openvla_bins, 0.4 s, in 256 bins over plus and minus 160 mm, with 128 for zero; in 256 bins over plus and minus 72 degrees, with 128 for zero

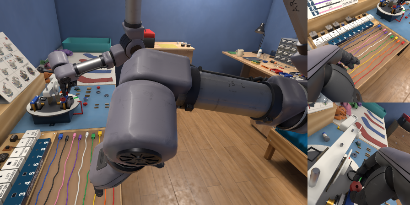R -453 -53 971, -16 87 47, -11 -49 86, 17, tips 14 31 124, 22 63 125, 5 62 124, -11 40 63, -27 38 57. L -45 131 393, 33 52 78, 94 -15 -30, 96, tips 15 12 123, 26 -105 124, 5 -106 125, -16 -106 122, -40 -102 103. Base. Camera 568, 5 -89 -46

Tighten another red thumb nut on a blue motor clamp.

128 127 129 117 194 161 4 127 122 131 129 131 129 128 130 129 128 129 128 128 128 127 128 128 128 128 128 128 255 128 128 128 128 128 128 128 128 128 128 128 128 128 128 128 128 128 128
